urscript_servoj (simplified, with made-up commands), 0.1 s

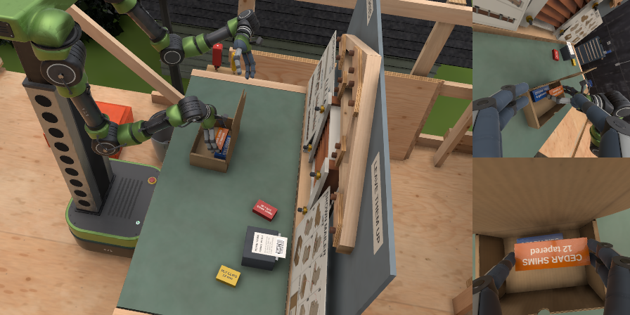R joints -14 4 118 30 -87 109, 543 -69 118, 40 -5 -91, -10 -99 1, 105, tips 0 -61 146, 12 61 147, -12 61 146. L joints 16 26 94 101 -108 92, 599 143 280, 24 -80 -56, -43 -60 68, 69, tips 0 44 146, 12 -43 146, -12 -42 146. Torso joints 662. Base. Camera 703 -1162 1472, -5 60 -80, 98 16 6
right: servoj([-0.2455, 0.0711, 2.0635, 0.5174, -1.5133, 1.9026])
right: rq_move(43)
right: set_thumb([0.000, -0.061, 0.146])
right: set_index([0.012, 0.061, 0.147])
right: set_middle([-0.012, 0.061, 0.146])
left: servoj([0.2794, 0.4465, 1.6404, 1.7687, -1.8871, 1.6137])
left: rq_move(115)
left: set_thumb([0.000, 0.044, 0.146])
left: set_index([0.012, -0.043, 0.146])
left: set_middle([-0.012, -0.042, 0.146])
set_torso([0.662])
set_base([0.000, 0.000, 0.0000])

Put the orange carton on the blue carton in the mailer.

right: servoj([-0.2919, 0.0593, 1.9447, 0.5235, -1.3889, 1.8454])
right: rq_move(73)
right: set_thumb([0.000, -0.053, 0.147])
right: set_index([0.012, 0.053, 0.148])
right: set_middle([-0.012, 0.054, 0.147])
left: servoj([0.2794, 0.4455, 1.6423, 1.7694, -1.8868, 1.6142])
left: rq_move(114)
left: set_index([0.012, -0.044, 0.146])
left: set_middle([-0.012, -0.042, 0.147])
